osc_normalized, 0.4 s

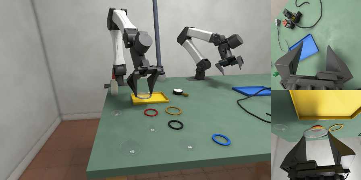R 394 -218 62, 57 13 -81, -23 97 0, 70. L 304 304 113, 66 -7 -74, -62 -61 -50, 75. Camera 909 -349 276, -92 17 -35, 19 98 -1

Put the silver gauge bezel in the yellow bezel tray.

[-0.325, 0.255, -0.032, 0.000, -0.025, 0.260, -0.77, 0.000, 0.000, 0.000, 0.000, 0.000, 0.000, -1.00]
